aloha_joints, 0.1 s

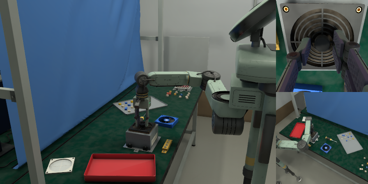R joints 80 100 -83 109 -78 93 -59, 652 -190 121, 0 0 -100, 100 -1 0, 37. Torso joints 604. Base. Camera 240 1002 712, 32 -89 -31, -94 -34 -2
[1.388, 1.741, -1.447, 1.902, -1.367, 1.630, -1.026, 0.30, 0.604, 0.000, 0.000, 0.000]

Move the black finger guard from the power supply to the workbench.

[1.386, 1.746, -1.449, 1.905, -1.371, 1.630, -1.012, 0.18, 0.604, 0.000, 0.000, 0.000]
